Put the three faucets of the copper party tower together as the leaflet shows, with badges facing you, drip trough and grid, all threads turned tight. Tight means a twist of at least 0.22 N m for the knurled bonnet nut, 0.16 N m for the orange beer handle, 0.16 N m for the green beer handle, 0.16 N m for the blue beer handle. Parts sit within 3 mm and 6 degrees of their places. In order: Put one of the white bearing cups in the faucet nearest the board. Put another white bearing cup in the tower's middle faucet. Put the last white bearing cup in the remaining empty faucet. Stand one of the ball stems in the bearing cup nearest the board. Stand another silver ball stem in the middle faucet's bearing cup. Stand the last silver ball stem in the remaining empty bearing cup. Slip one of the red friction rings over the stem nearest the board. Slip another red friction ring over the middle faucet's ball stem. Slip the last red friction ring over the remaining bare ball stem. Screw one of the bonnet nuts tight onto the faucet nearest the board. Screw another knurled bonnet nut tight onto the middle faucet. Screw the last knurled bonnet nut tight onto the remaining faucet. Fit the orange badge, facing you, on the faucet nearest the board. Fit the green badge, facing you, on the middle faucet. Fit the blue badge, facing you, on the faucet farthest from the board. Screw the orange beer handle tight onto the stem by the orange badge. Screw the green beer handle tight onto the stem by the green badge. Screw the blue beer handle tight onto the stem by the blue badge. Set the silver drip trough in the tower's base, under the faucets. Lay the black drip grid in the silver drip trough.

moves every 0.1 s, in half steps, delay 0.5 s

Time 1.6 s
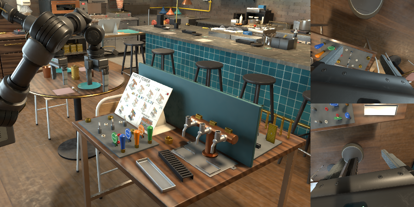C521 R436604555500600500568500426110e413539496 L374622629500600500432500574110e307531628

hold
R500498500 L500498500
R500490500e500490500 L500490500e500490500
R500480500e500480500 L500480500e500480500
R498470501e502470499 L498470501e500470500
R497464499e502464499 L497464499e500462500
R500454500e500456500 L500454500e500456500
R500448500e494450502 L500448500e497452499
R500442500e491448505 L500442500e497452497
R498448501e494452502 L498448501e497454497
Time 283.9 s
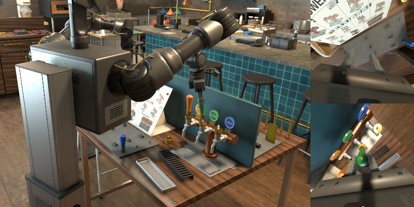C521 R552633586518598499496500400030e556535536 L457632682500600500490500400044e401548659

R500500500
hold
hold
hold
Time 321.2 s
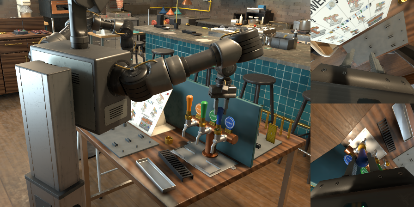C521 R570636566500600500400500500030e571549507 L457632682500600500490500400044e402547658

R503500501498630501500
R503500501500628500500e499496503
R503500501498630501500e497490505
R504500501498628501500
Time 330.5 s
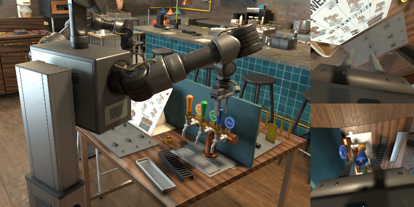C521 R570636565500600500433500425039e570545508 L457632682500600500490500400044e402547658

hold
hold
R499500498500550500500
R499500498500598500500
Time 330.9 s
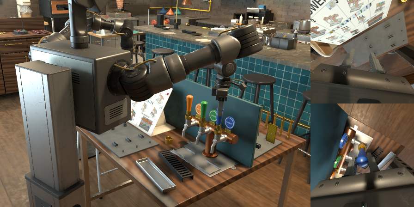C521 R570636566500600500475500403030e570545508 L457632682500600500490500400044e402547658

R499500498500626500500e504512499
R497500499500626500500
R497500499500628500500
R497500499500628500500
R498500501500628500500e503508501
R498500501500628500500
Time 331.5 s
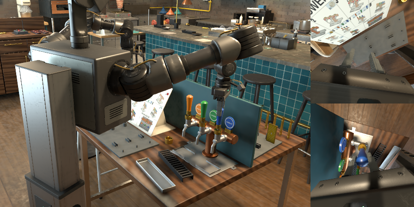C521 R570636566500600500446500416030e571547508 L457632682500600500490500400044e402547658

R498500501500626500500e499498503
R500500500500628500500e497494503
R500500500500628500500
R501500502500628500500
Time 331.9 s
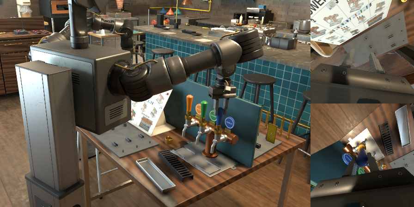C521 R570636566500600500401500487030e572549507 L457632682500600500490500400044e402547658

R501500502500626500500e501506504
R501500502500628500500e496490506
R503500501500628500500
R503500501500628500500e501502502
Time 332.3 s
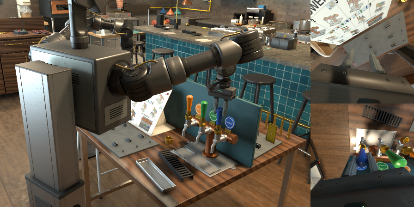C521 R570636566500600500427500568030e572549507 L457632682500600500490500400044e402547658

R502500499498626501500
R502500499500626500500e498494501
R502500499500628500500e496490501
R502500499498628501500
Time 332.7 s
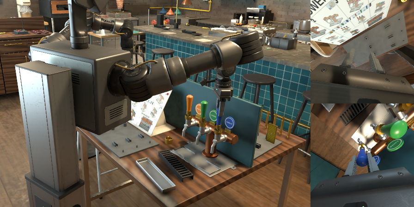C521 R570636566500600500495500600030e572550508 L457632681500600500490500400044e402547658

R504500499498628501500
R503500497500628500500e499496498
R501500497500628500500
R501500497500620500500e498496501
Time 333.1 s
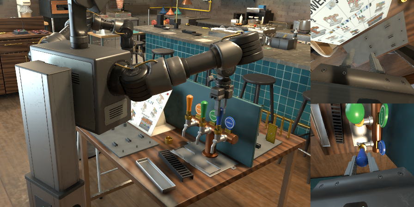C521 R570636566500600500581500559030e572550507 L457632682500600500490500400044e402547658

R502500499500584500500
R502502499500540500500
hold
hold
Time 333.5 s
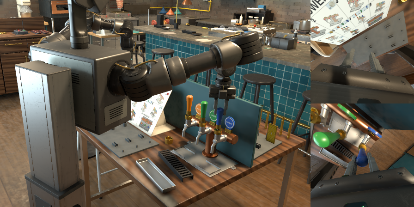C521 R570636566500600500597500476030e572550508 L457632682500600500490500400044e402547658

R502502499500506500514
hold
hold
hold
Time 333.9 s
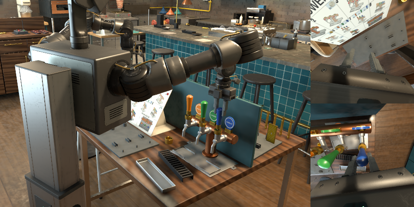C521 R570636566500600500571500429031e572550508 L456632682500600500490500400044e402547658

R500494500
R499476498
R497456499500498500500
R494444496503490501500e487460487
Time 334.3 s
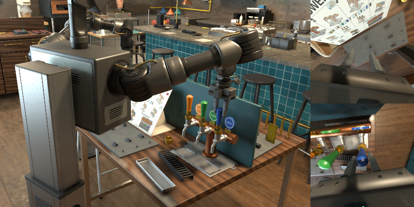C521 R570636566500600500570500428034e572550508 L456632682500600500490500400044e402547658

R489448493505478503503e486456477
R480466484510456505500e492472458
R471488476515434506506
R464500468522416503500
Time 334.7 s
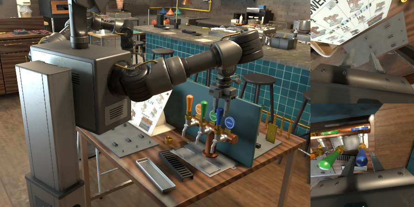C521 R570636566500600500568500427044e572549507 L457632682500600500490500400044e402547658

R460504463526404502503
R456506462531398498500e504534406
R454508463532398494504
R452512463535400490500
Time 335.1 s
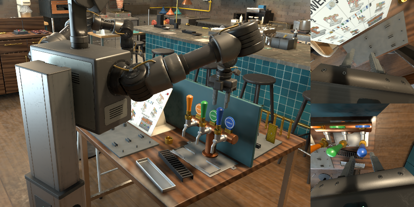C521 R568626564498600503579503439048e570542502 L456632682500600500490500400044e402547658

R454518463535400486503
R456524464539402483500
R456530462541404478503
R456536462542406475500
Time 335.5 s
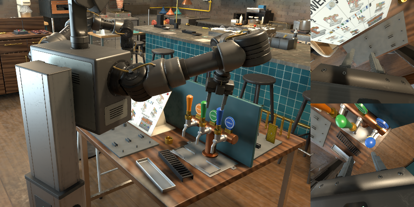C521 R560626558491598517600510499053e571547485 L457632681500600500490500400044e402547658

R456540462545408470503
R454542463548408467500
R454544463549412465504
R455544460550414460500
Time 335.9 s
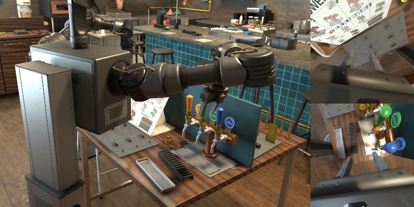C521 R551629550482593532577493563060e571559467 L456632682500600500490500400044e402547658

R455544460553416457503
R453544461556418452500e429550420
R456542462558424451503e424538424
R456542462558428447500e419538428
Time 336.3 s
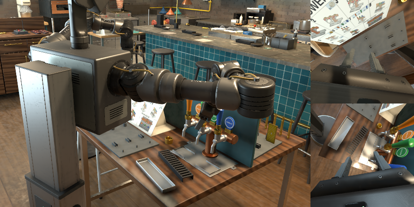C521 R542637543475585546521458588066e565576449 L457632682500600500490500400044e402547658

R455542460561430444503e416544437
R457542460563432441500e414548444
R457544460562436439504e415546453
R461552465558444440500e425544464
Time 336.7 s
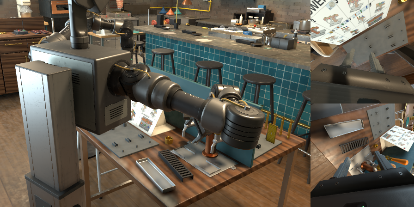C521 R533646535467574559459433562073e552590433 L457632682500600500490500400044e402547658

R463562466555452444500e427554476
R473572471544464454500e396616493
R481574481532476468500e382656518
R484576491522482478500e394656544
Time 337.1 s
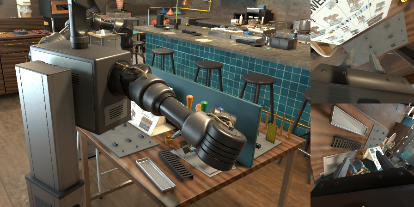C521 R524655527461561569418444504079e536598420 L457632682500600500490500400044e402547658

R487572494514488485500e427618552
R495568497506492492500e449590551
R499548498e474556536
R501526497e492526520
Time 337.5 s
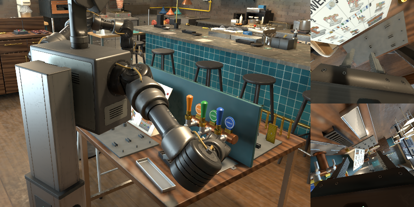C521 R517667520458549577410484460083e519611414 L457632682500600500490500400044e402547658

R503510497
R501502497
hold
R500500500
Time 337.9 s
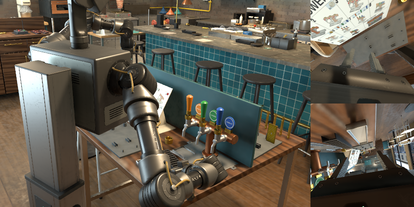C521 R515681519457544579412500452083e501637423 L457632682500600500490500400044e402547658

hold
hold
hold
hold
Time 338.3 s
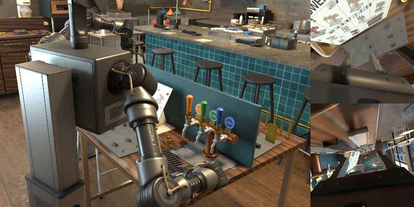C521 R515685518456545578413499451083e500641426 L457632682500600500490500400044e401547658

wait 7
R503500497
R507500489497502499500
R515502480494504496500e504476482
R519502475494506494500e508464472
R525504466492508494500e514452466
R531502460489508493500e516446465
R538500456489508491500e521434463
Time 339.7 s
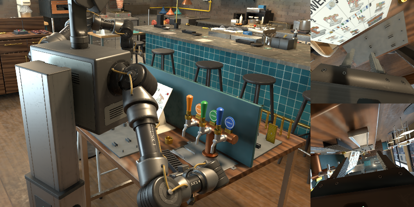C521 R515685518456545578413499451083e500641426 L457632682500600500490500400044e402547658

R544498454488508489500e528424463
R544496454486508490500e533418466
R545492453485506488500e539412470
R547488457487504487500e546402474
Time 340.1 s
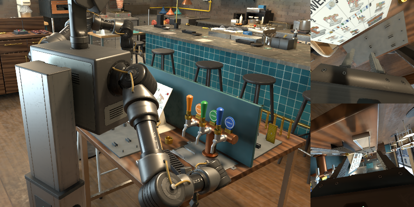C521 R519685513461550577411500454083e502634421 L457632682500600500490500400044e402548658

R547488463489502487500e554402484
R544486473491500486500e559404495
R539486483492498488500e565406506
R532488494494494489500e569416517
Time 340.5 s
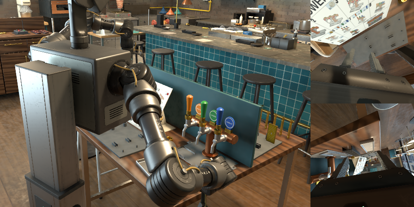C521 R528685503469560574409502460083e507620414 L457632682500600500490500400044e402547658

R525490504497494492500e575426528
R516492516501492496500e578436537
R502498525501492497500e576446544
R492500532504490501500e576460551
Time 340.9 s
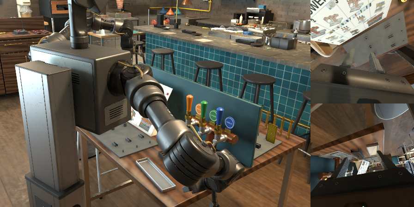C521 R536683497475567570409507460083e518600410 L457632682500600500490500400044e402547658

R480506536508490504500e573474556
R473508539509492508500e568490557 Le500500500
R463510542509494509500e563502555
R455510541512494511500e556516555
